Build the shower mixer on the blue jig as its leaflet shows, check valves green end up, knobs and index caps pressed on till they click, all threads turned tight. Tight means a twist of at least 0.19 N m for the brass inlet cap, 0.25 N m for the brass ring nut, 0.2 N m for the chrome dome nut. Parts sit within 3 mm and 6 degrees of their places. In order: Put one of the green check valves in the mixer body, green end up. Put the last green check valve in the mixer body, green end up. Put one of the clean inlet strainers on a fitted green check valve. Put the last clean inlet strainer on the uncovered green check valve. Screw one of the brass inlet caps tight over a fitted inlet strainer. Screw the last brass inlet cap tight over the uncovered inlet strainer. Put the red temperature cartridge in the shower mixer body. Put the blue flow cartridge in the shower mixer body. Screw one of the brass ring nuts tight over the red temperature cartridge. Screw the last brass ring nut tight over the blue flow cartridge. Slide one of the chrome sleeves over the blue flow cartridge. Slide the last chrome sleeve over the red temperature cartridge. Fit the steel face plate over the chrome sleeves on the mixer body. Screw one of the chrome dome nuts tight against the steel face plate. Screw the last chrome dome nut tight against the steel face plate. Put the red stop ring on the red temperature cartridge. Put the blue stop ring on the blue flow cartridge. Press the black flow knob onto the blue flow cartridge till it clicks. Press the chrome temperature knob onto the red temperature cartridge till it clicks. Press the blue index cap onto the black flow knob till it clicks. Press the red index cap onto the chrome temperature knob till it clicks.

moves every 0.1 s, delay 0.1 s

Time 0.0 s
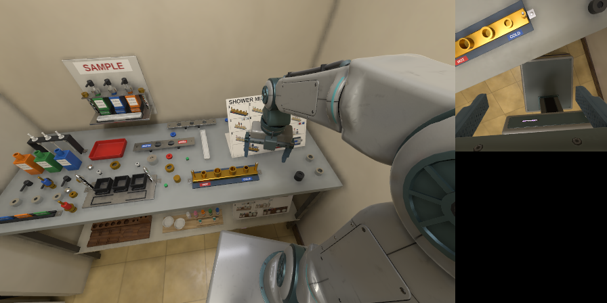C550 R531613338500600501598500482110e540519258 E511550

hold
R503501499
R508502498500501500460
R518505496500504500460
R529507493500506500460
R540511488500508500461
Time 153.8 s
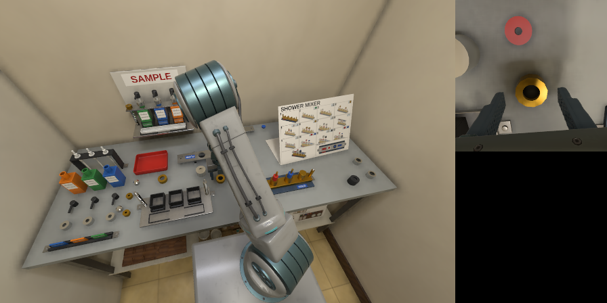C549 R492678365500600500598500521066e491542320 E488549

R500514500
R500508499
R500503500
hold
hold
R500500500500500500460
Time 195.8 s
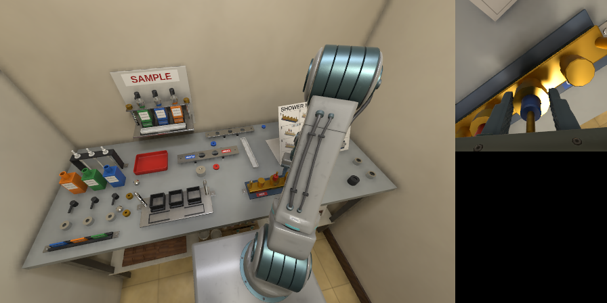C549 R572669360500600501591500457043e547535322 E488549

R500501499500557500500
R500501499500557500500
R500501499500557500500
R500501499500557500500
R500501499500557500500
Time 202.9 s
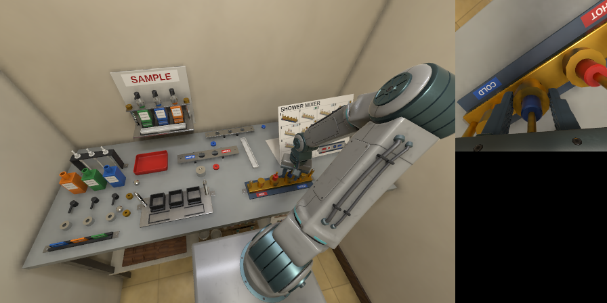C549 R572670359500600500408500540043e576540309 E488549

R500500500500557500500
R500500500500557500500
R500500500500557500500
R501500500500556500500
R501500500500556500500
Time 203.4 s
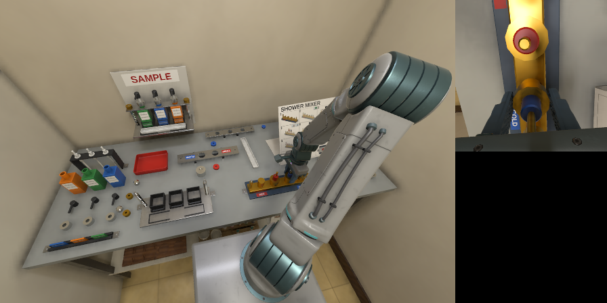C549 R571670359500600501487500599043e566537313 E488549

R501500500500557500500
R501500500500557500500
R501500500500556500500
R501500500500556500500
R501500500499557500500
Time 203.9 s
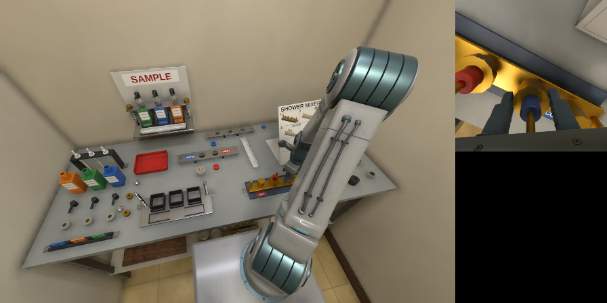C549 R572670360500600501577499563043e557536317 E488549

R501500499499557500500
R501500499500556500500
R501500499500556500500
R501500499499557500500
R501500499499557500500
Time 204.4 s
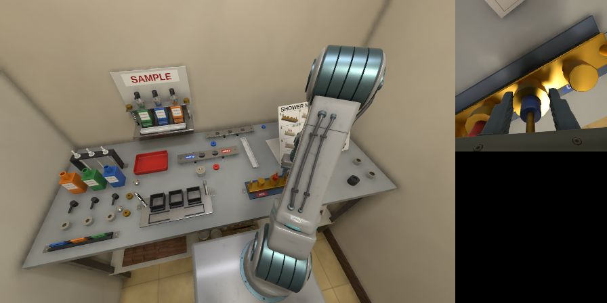C549 R572670360500600501594500466043e549536321 E488549

R501500499500556500500
R501500499500556500500
R501500499500556500500
R500500499500557500500
R500500499500557499500
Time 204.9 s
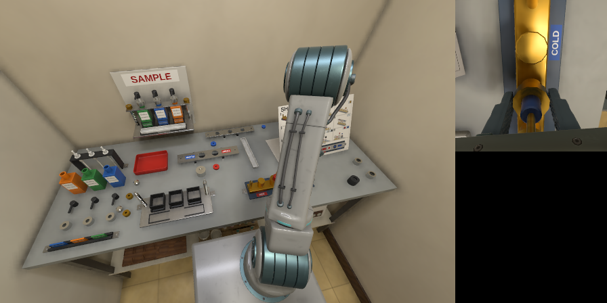C549 R572670360500600501520501402043e540537325 E488549

R500500499499556499500
R500500499499556500500
R500500499500556500500
R500500499500556500500
R500500499500557500500
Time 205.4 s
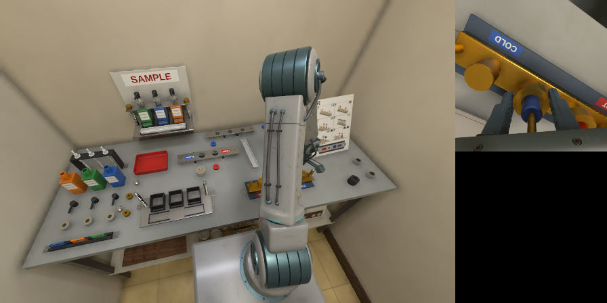C549 R572670359500600501427500432043e530540330 E488549

R500500500500557500500
R500500500500556500500
R501500500499556500500
R501500500499553499500
R501500500500534499500
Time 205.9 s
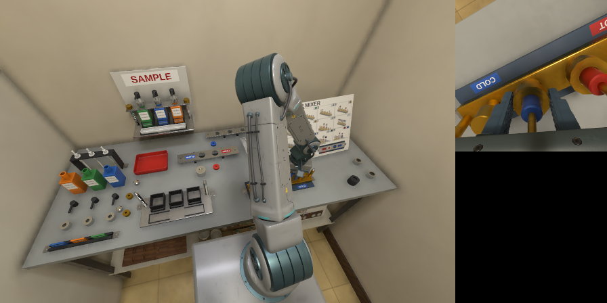C549 R571670359500600500404499527043e519545335 E488549

R501500500500513499500
hold
hold
R501500500500500499510
R501500500500500499509
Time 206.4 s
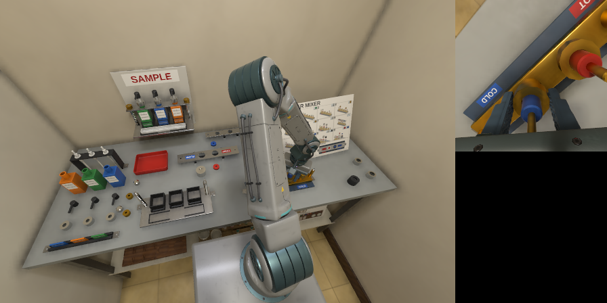C549 R571670359500600500411500546043e516547337 E488549

R500500500500499500500
hold
R500500500500496500500
R500500499500477500500
R500500499500456500500
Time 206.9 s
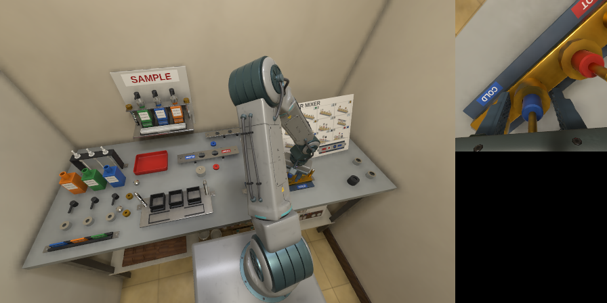C549 R572670359500600501409500541052e516547337 E488549

R501500500500445500500
R501500500500444500500
R500500500500444500500
R500500500500443500500
R500500500500443500500
